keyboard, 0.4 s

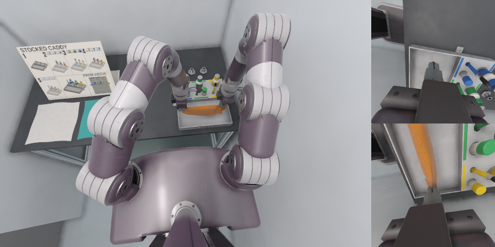R 197 751 443, 0 100 -1, -10 1 99, 2. L -23 745 419, 0 100 -1, -9 1 100, 3. Base. Head -6 66. Camera 854, 0 91 41, 100 0 0

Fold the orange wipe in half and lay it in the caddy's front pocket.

R> d1 f3 x2 L> d9 f2 w1 z2
